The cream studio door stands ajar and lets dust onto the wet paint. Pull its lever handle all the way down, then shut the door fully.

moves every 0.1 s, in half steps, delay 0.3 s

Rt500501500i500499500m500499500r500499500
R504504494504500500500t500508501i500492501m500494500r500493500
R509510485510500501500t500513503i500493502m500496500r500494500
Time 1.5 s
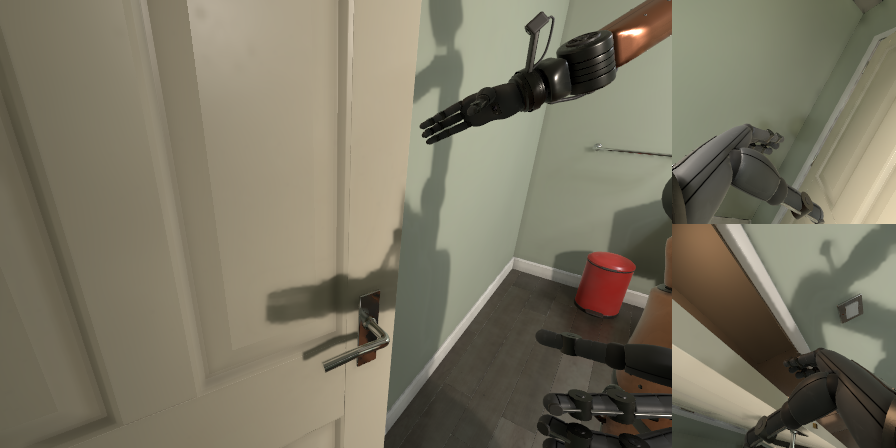C522 R545512389421529446456534583080t513490603i518589604m503590605r489590602e662466412 L540546295411510545546518587081t513510603i518411604m503411605r489410602e620481280

R514524467520498499500t500507501i500493501m500495500
R522540447530496498500t500503500i500496500m500495500r500495500
R527556430542496497500t500500499m500495500
R528568418550496498500t500504500i500499500m500498500
R520578413554494498500t501523500i500489501m500493500
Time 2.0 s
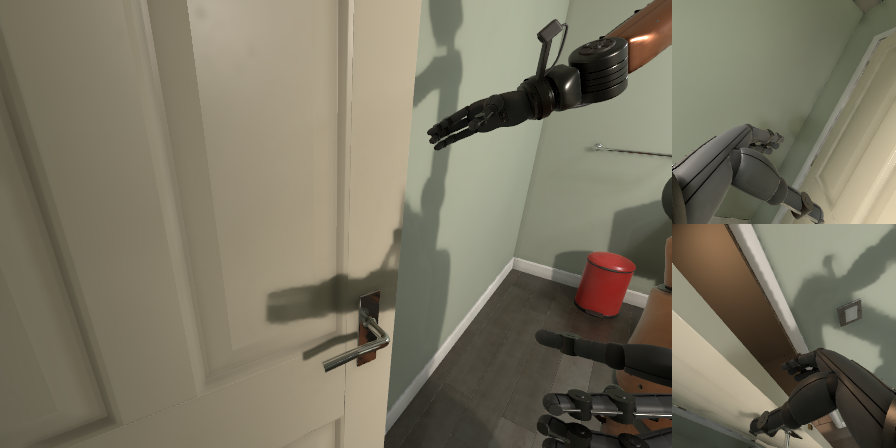C522 R548516384422535449456525586070t513500605i518581606m503584605r490584602e661465412 L540546295411510545546518587081t513510603i518411604m503411605r489410602e620482280

R510584415554494498500t500499500i500501500m500498500
R498588420554496498500i500502499m500499500
R486590423554496498500
R473594432554496498500
R460594439556494498500
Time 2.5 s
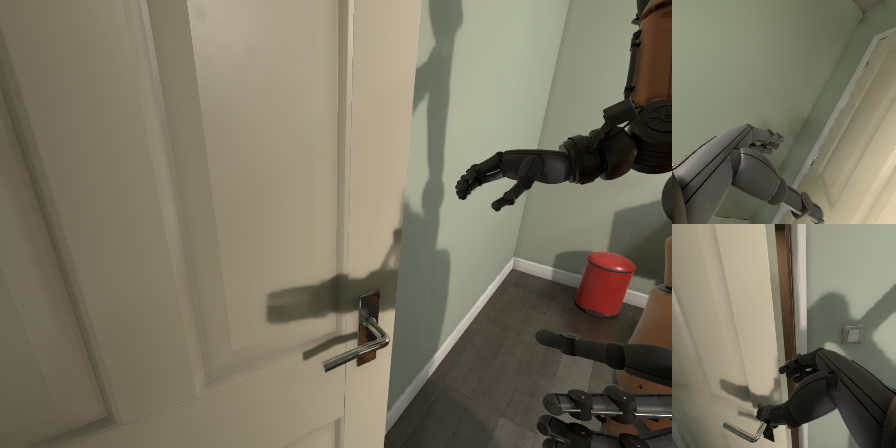C522 R553538363425558468452484586055t513509606i518575606m503578605r490580602e636468407 L540546295411510545546518587081t513510603i518411604m503411605r489410602e620482280

R448594448556494498500
R437592457554496498500
R426588467554496498500
R420584474554494498500
R419576482550494498500
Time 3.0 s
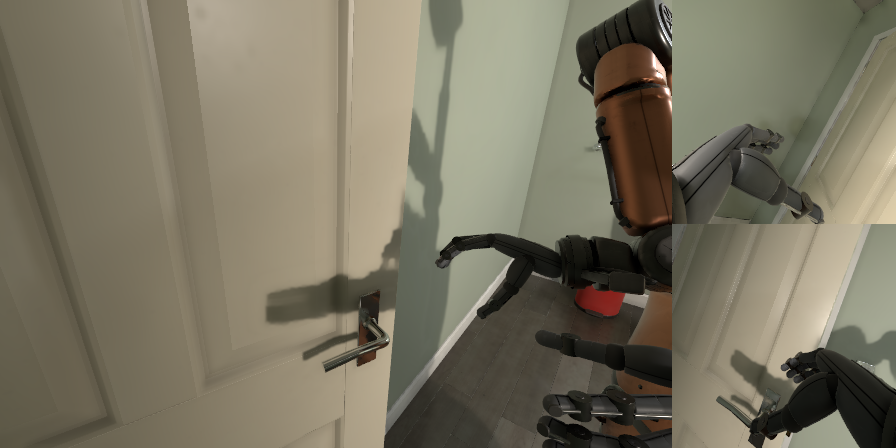C522 R541566346427569503447442562067t513499605i518579605m503579605r490580602e598493378 L540546295411510545546518587081t513510603i518411604m503411605r489410602e620482280

R425566489544494499500
R442548494534496498500 L502498500
R462530497522498500500
R480514501512498499500
R492504501
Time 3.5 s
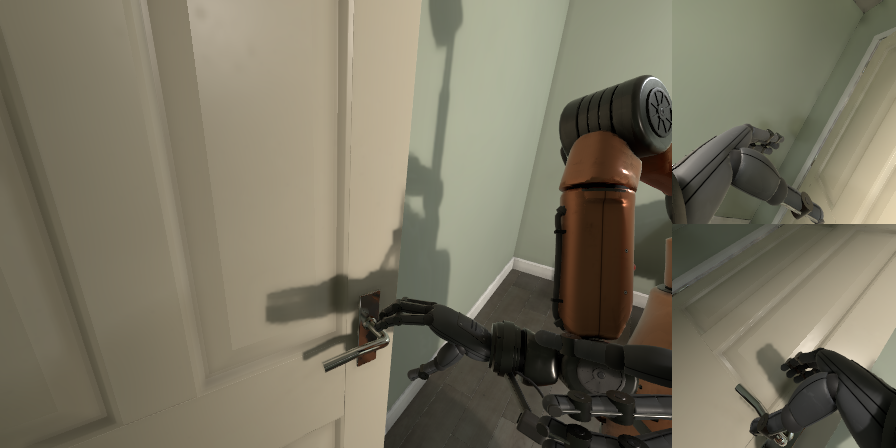C522 R522584342428563528444423531067t513499605i518579605m503579605r490580602e590512363 L540546295411510545546518587081t513510603i518411604m503411605r489410602e620482280

hold
hold
R498502504i500498500m500499500r500499500
R481514515t500511500i500488500m500488500r500488500
R462526527500502500500
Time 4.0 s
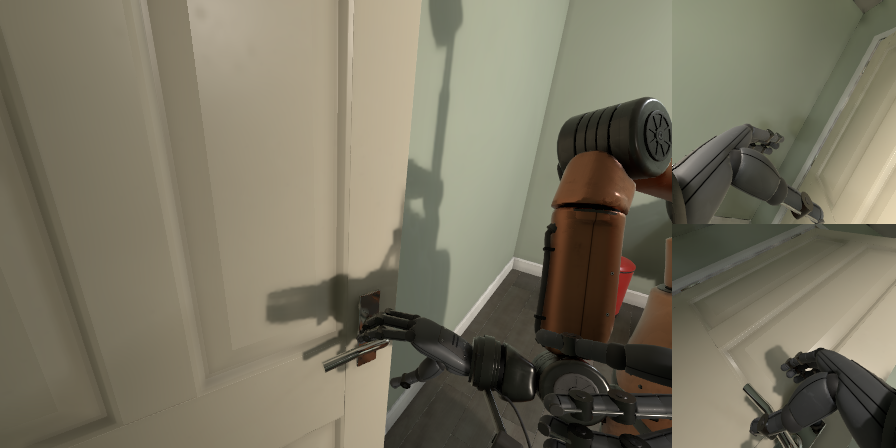C522 R518587342428562532443421525067t513499605i518579605m503579605r490580602e589517360 L540546295411510545546518587081t513510603i518411604m503411605r489410602e620481280

R451530539t500510500i500494500m500495500
R449532542t500502500i500497500m500497500
R453536537t500502500
R464540529t500506500i500495500m500496500
R476544520t500502500i500499500m500499500
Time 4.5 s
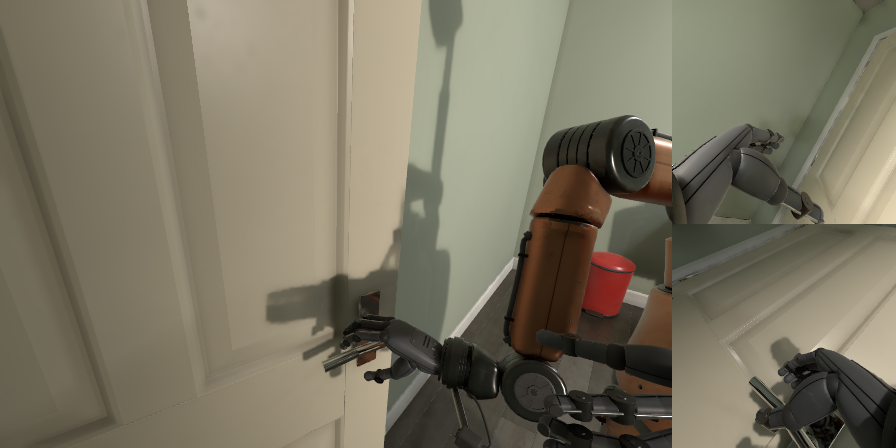C522 R508593350428562533444421525047t513510605i518569605m503570605r490568602e586524364 L540546295411510545546518587081t513510603i518411604m503411605r489410602e620481280

R489544513500500498500t500509499i500495500m500497500
R501542508507500486500t500499500i500502500m500501500
R508536507514500477500
R512532505518500469500m500501500
R514532507518500467500
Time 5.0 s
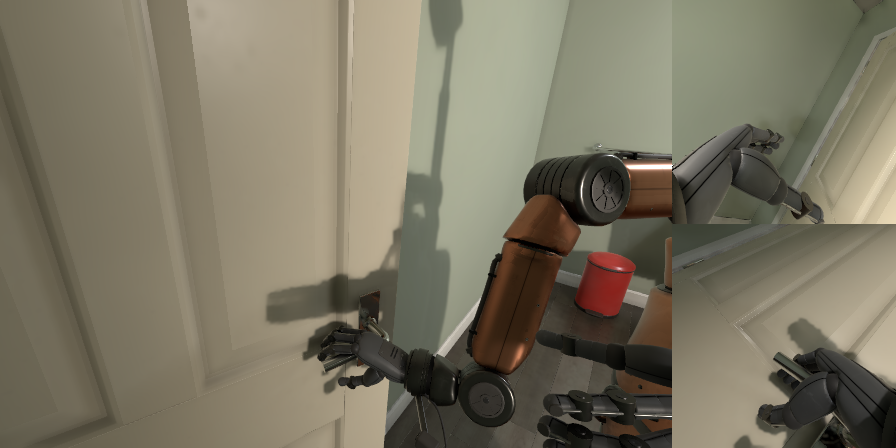C522 R502604355430563533442422525037t513515605i518565605m503566605r490568602e584534365 L540546295411510545546518587081t513510603i518411604m503411605r489410602e620481280

R516530507519500465500
R517530509519500465500i500497501e500492506
R519530511518500467500e497498510
R521530512520500467500i500495501
R521526514520500467500i500494500
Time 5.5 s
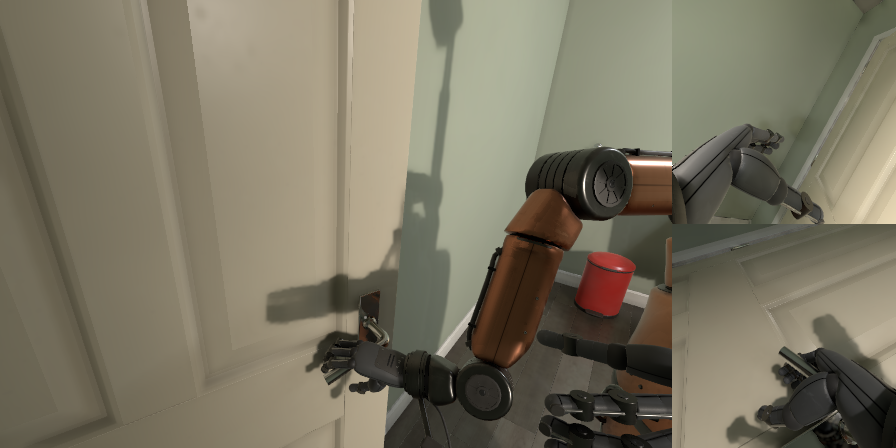C522 R505610357449574544423438514043t513512605i517570605m503567605r490568602e584532365 L540546295411510545546518587081t513510603i518411604m503411605r489410602e620481280

R523524514518500467500i500493500
R525524514519500465500
R527524516518500467500i500494500
R523520514516500475500i500493500
R519516511511500483500
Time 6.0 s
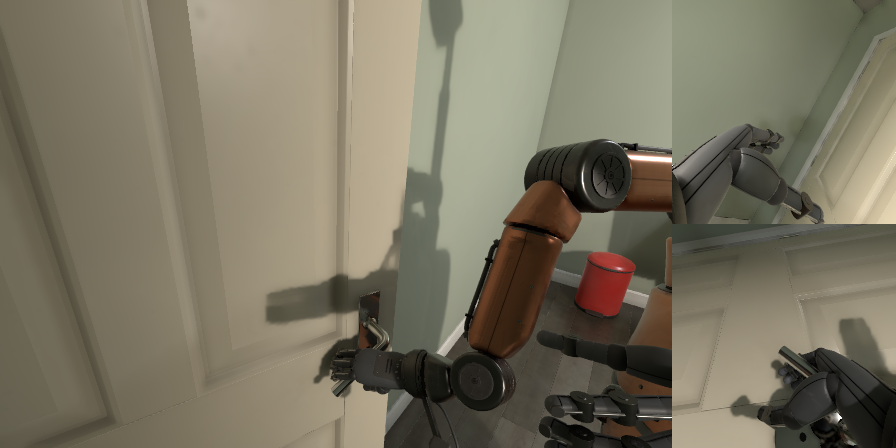C522 R510615359471577557408461505043t513512605i517569605m503567605r490568602e584530366 L540546295411510545546518587081t513510603i518411604m503411605r489410602e620481280

hold
R515518509502500494500i501492500
Ri501491500
Ri501490500
R513518511
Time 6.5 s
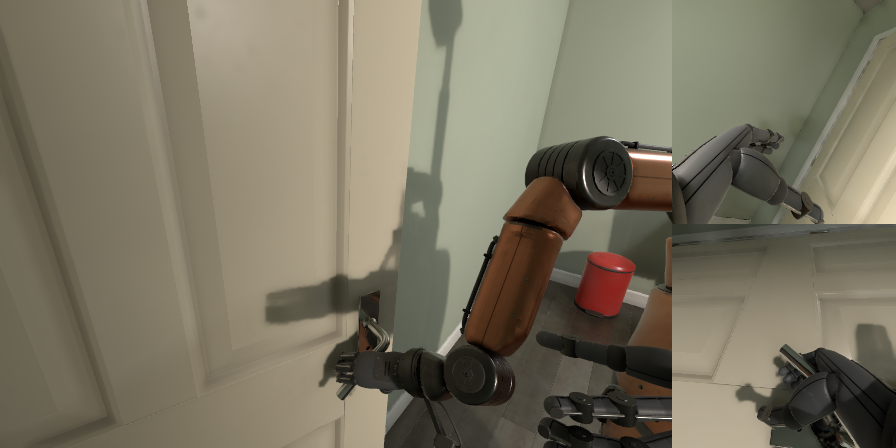C522 R513616361482575563403475502044t513512605i517570605m503567605r490568602e584529366 L540546295411510545546518587081t513510603i518411604m503411605r489410602e619481280

R509518519502498496500i500490500
R504518530502496496500
R495518548502492498500i500490500
R483518567502488498500
R472518584502486498500
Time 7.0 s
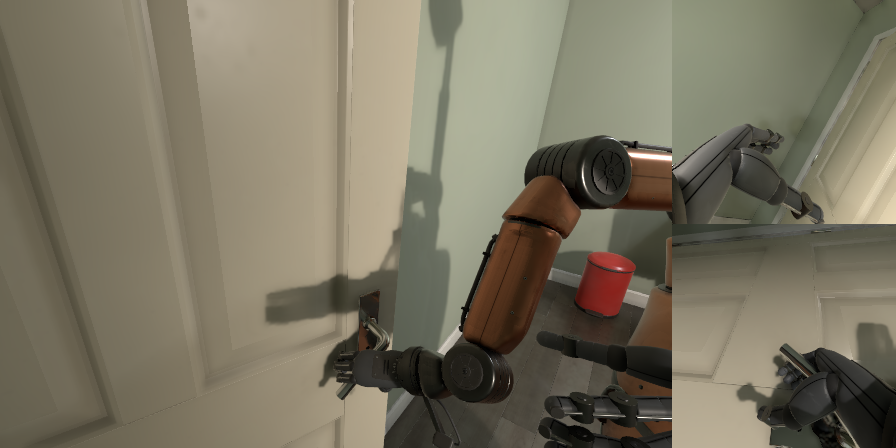C522 R512616362482576563403476502043t513512605i518568605m503567605r490567602e584529367 L540546295411510545546518587081t513510603i518411604m503411605r489410602e620481280

R463518596500486498500
R459518597500484498500
R457520597500484498500i499493500r499503500
R455520593502482498500
R453520591502482496500
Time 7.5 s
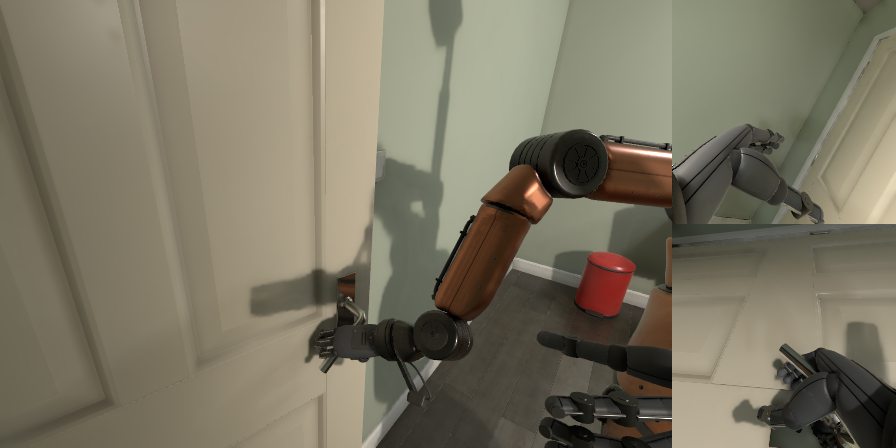C522 R502616378474575560404475491042t513512605i518566605m503567605r490566602e583528376 L540546295411510545546518587081t513510603i518411604m503411605r489410602e620481280

R454520587502484496500i500493500
R456520581502484498500r499503501
R463520569502486498500
R470520558500488498500i501493500
R481522545500492498500
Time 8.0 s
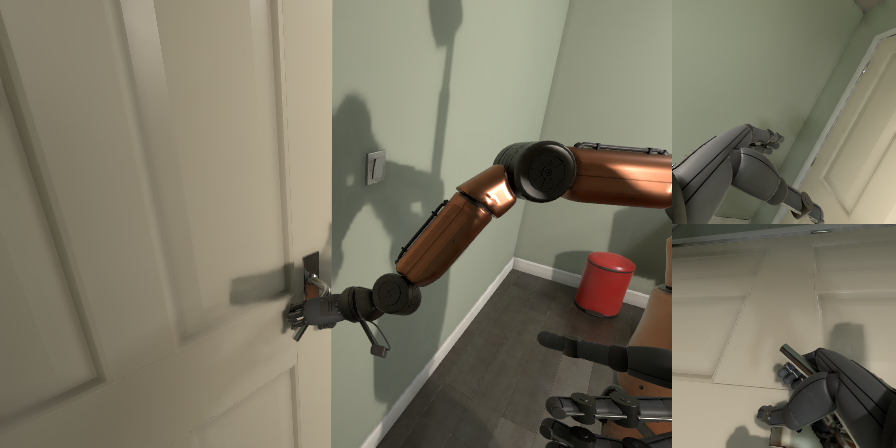C522 R486616398466575556406475477042t513512605i517567605m503567605r490567602e581533389 L540546295411510545546517587081t513510603i518411604m503411605r489410602e620481280

R489522537502494498500
R494522530502494498500
R498522526
R500522524502496500500
R500522524
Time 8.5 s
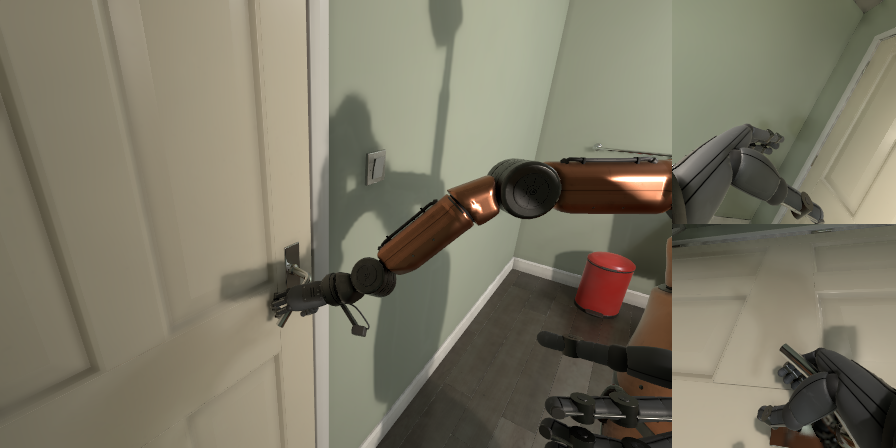C522 R477615407462576553408475470042t513512605i518568605m503567605r490568602e581542394 L540546295411510545546517587081t513510603i518411604m503411605r489410602e620481280

hold
hold
hold
R499518514496498502500
R491514511489498507500
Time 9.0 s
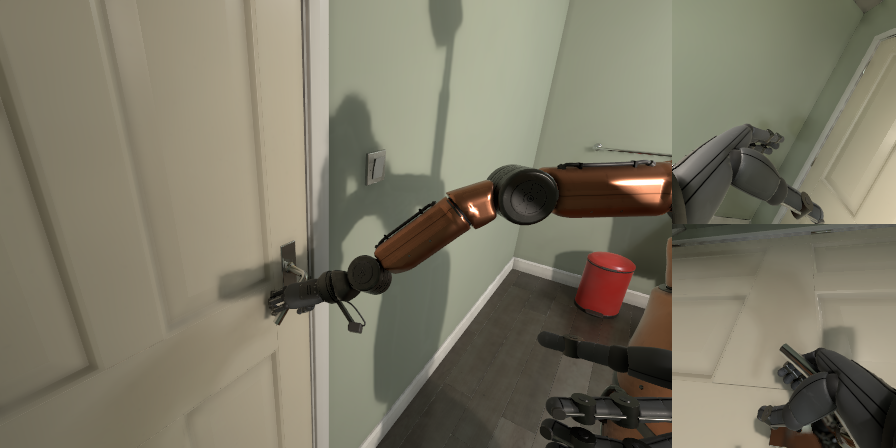C522 R476615409461575553409475468043t513512605i518568605m503567605r490567602e581544395 L540546295411510545546517587081t513510603i518411604m503411605r489410602e620481280

R486506505483498515500r499504500
R484496499477500518500i500495499
R482488495474500520500i500497499r499509501
R484482493474500520500r498510501 L498500502
R489480491474500520500i500499500r498512501
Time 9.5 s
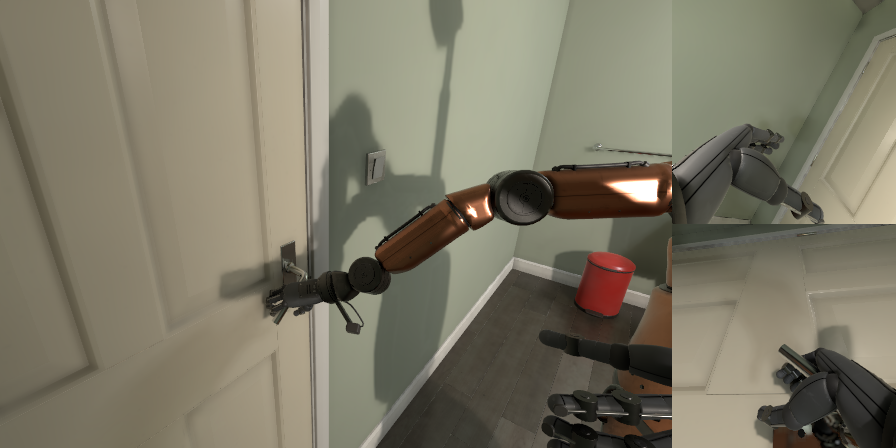C522 R474615408455577545411465471040t513512605i518563605m503567605r490562601e582547398 L540546295411510545546518587081t513510603i518411604m503411605r489410602e620481280

R493480489477498518500i500500501r498513501
R505484486483498515500i500501501r498513501
R515488481487498511500r498513501
R515494483493498508500i500499500
Ri500499500r498506500
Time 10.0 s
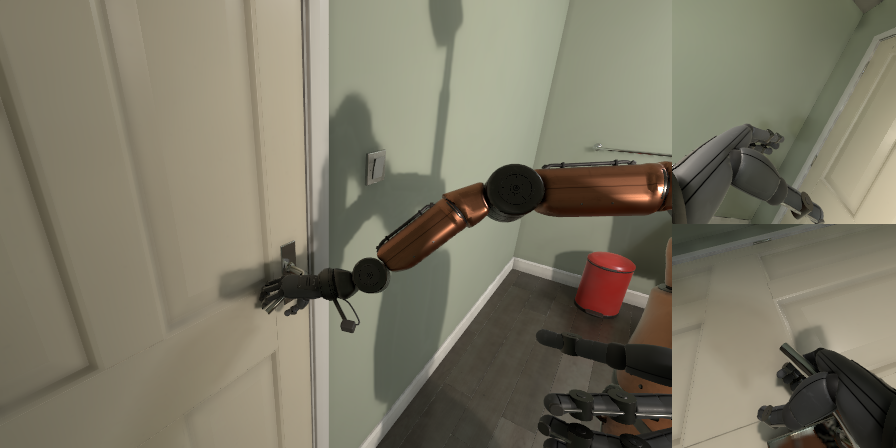C522 R471609403441576528420443482041t513512605i518566605m503567605r490567602e583547406 L540546295411510545546518587081t513510603i518411604m503411605r489410602e619481280

Rr500497500
Rr501492500
R504504496t500494500i501503500m500506500r502497500
R500498498t500482500i501516500m500518500r501512500
R498488500t500478499i501521499m500522500r501519500
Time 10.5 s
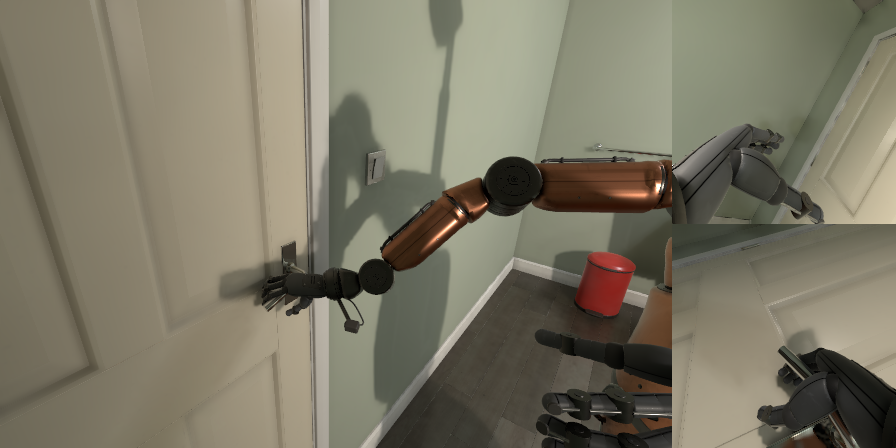C522 R472607402438575525421440484043t513512605i517569605m503567605r488573602e583545408 L540546295411510545546518587081t513510603i518411604m503411605r489410602e619481280

R498480500i502518498e501490508
R498476500i502512496r499513498
R504466496i502505497r498512498
R515452493i502500499r497513497
R531444490i500498501r497510497
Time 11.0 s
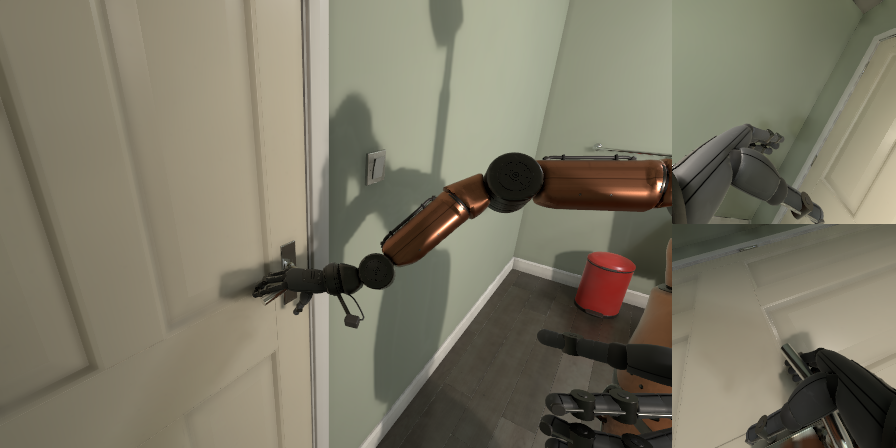C522 R472603402438575525421440483080t513491603i517594602m503589606r492582604e584543409 L540546295411510545546518587081t513510603i518411604m503411605r489410602e620481280

R549446486i499497501r498503499
R565448485r500497501
R575452487i499498501r501495502
R579460492r501496501
R575470493e532446526
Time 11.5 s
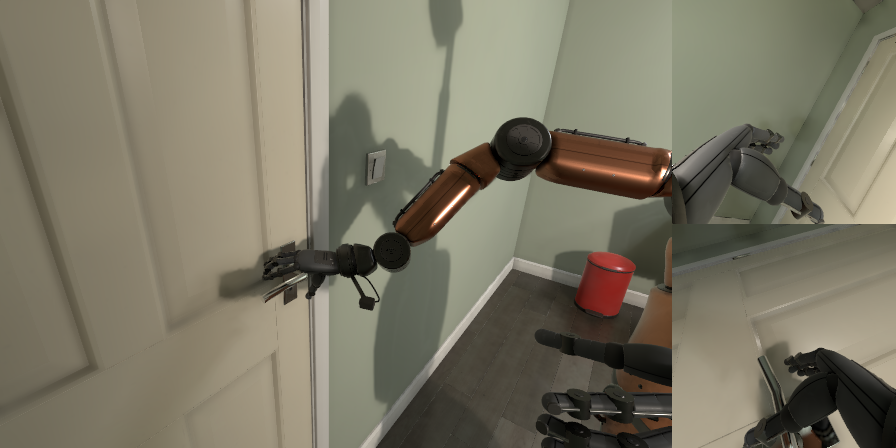C522 R482590399438574525422440483080t513489603i518590604m503590605r489594601e588524414 L540546295411510545546518587081t513510603i518411604m503411605r489410602e619481280

R556480496
R536490499
R516496499
R504498500
hold
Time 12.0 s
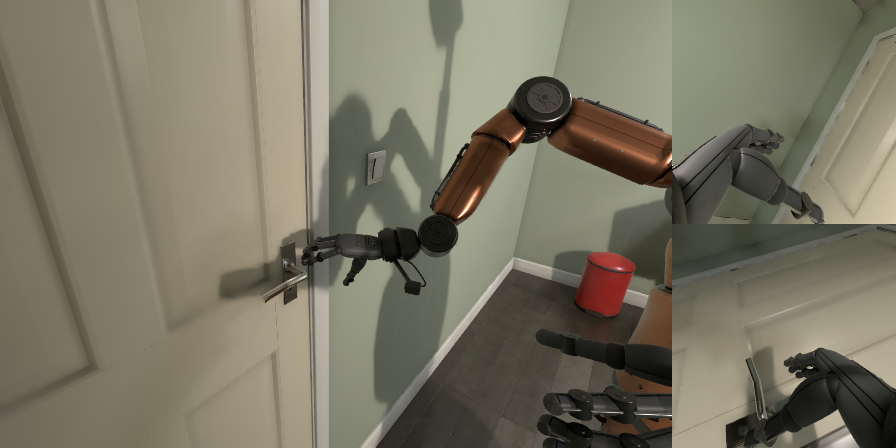C522 R499583397438574525422440482080t513490603i517589604m503590605r490590602e595511420 L540546295411510545546518587081t513510603i518411604m503411605r489410602e620482280

hold
hold
hold
hold
hold
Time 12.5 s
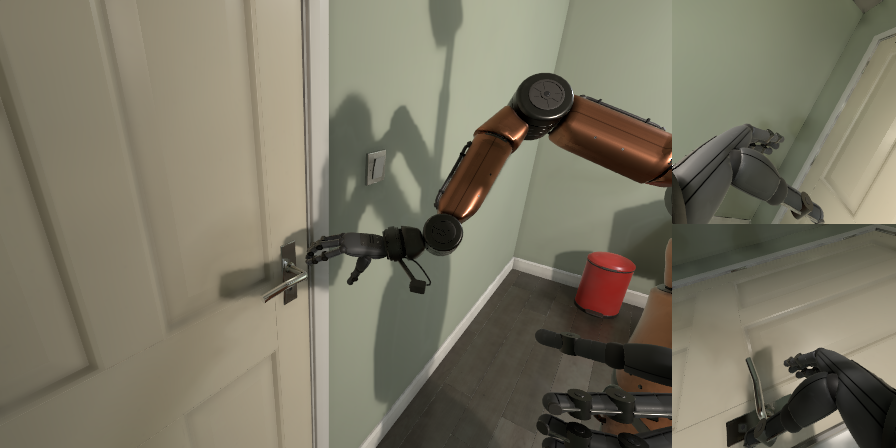C522 R500583397438574525422441482080t513490603i517589604m503590605r490590602e595510420 L540546295411510545546518587081t513510603i518411604m503411605r489410602e620482280

hold
hold
hold
hold
hold
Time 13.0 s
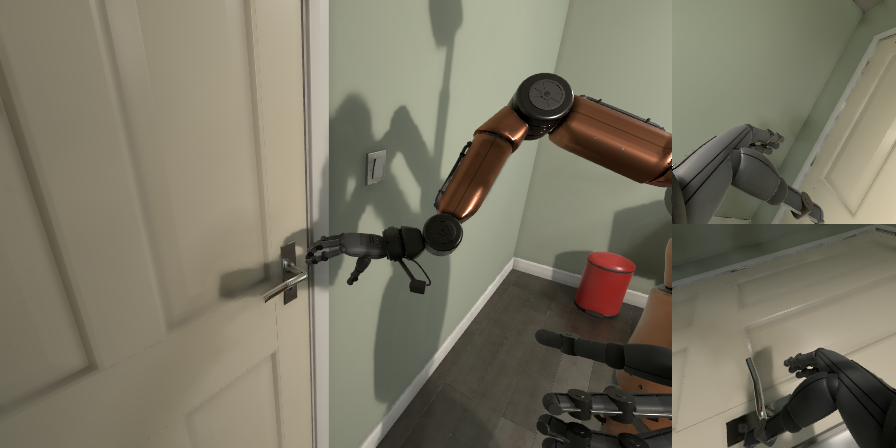C522 R500583397438574525422441482080t513490603i517589604m503590605r490590602e595510420 L540546295411510545546518587081t513510603i518411604m503411605r489410602e620482280

hold
hold
hold
hold
hold
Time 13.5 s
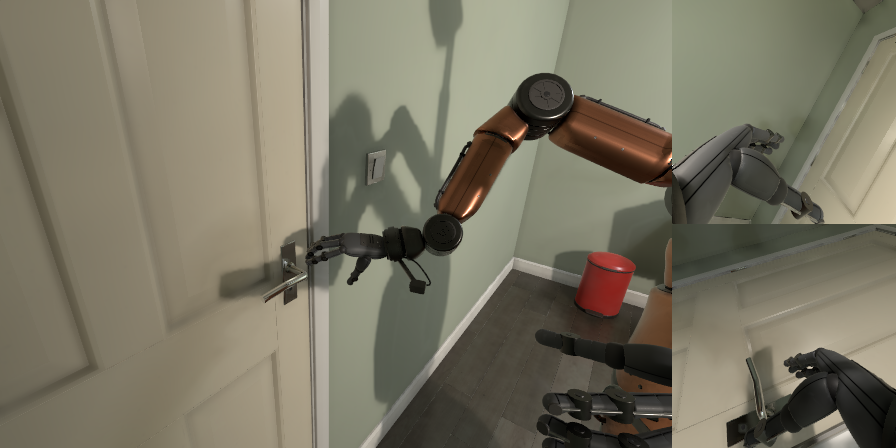C522 R500583397438574525422441482080t513490603i517589604m503590605r490590602e595510420 L540546295411510545546518587081t513510603i518411604m503411605r489410602e620482280

done
